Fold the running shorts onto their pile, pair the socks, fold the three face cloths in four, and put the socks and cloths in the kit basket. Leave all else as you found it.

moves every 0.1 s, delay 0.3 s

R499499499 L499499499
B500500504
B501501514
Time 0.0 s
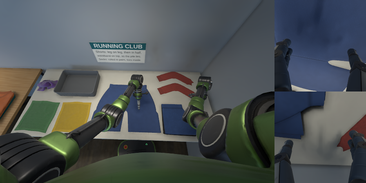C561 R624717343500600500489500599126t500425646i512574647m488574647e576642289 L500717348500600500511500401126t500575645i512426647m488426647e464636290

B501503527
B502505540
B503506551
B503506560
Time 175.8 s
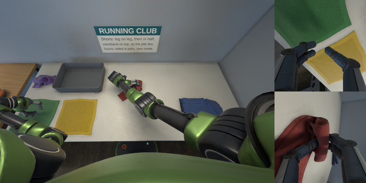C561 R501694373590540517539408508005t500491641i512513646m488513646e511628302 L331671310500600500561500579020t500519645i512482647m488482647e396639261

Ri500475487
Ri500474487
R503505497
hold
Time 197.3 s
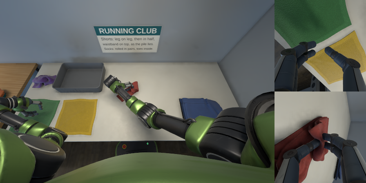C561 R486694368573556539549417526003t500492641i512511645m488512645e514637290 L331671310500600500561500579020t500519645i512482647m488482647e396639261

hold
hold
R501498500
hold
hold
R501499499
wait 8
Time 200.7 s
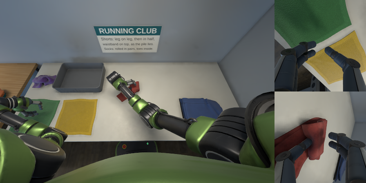C561 R489691370569563536555422530040t500471645i512528647m488528647e518638290 L331671310500600500561500579020t500519645i512482647m488482647e396639261

R496495496490500518500
R500493498490500518500t500497500i500502500m500503500
R502491500490500519500i500502500
R503489501490500519500t500498500i500502500m500502500
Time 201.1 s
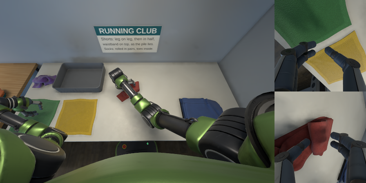C561 R485690368556577530568436536048t500467645i512532647m488532647e520639291 L331671310500600500561500579020t500519645i512482647m488482647e396639261

R504487502490500519500
R505486501490500519500
R506485502490500517500
R506486502491500515500t500499500i500501500m500501500
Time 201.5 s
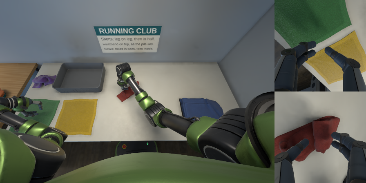C561 R484688368537591520580458543052t500465645i512534647m488534647e525640292 L331671310500600500561500579020t500519645i512482647m488482647e396639261

R505488502493500512500
R504491501495500510500
R503494500
hold
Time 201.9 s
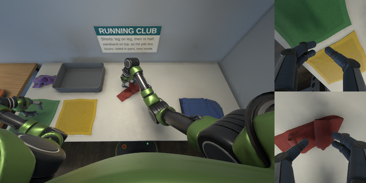C561 R485683369516598508587482547054t500464645i512535647m488535647e530640296 L330671310500600500561500579020t500519645i512482647m488482647e395639261

hold
R501499499
hold
R502499499500501501500t500501500i500499500m500499500
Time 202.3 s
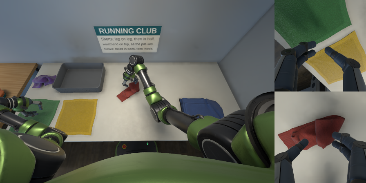C561 R486681369507600504588492547055t500463645i512535646m488535647e532640297 L330671310500600500561500579020t500519645i512482647m488482647e395639261

R505500500499503503500i500499500
R510500502498506505500
R515500504497509509500t500504500i500497500m500497500
R519501505497512512500t500502500i500498500m500498500
R521503506496513513500t500505499i500496499m500496499
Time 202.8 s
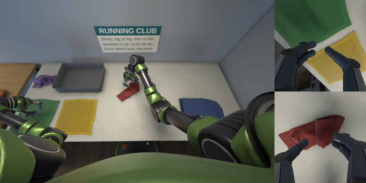C561 R486681369506600504588493546054t500464645i512535646m488535647e532640297 L330671310500600500561500579020t500519645i512482647m488482647e395639261

R522505506496514513500t500500501i500499500m500499500
R521506506496514514500t500500501
R520509505496513514500t500500501
R519512505496513513500t500501500i500499500m500499500
